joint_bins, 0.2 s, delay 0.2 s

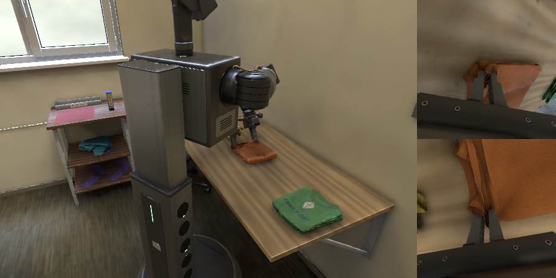R joints 85 -16 -122 82 -67 -11 39, 459 36 34, 18 -10 -98, -49 -87 0, 10. L joints 80 -7 -134 43 -30 47 -46, 581 -27 32, -25 -43 -86, -43 -75 50, 10. Torso joints 739. Base. Camera -645 -630 723, 71 54 -45, 60 -80 -1

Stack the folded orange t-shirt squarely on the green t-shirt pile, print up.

124 130 135 124 121 124 123 70 129 128 128 128 128 129 128 69 127 128 128 128
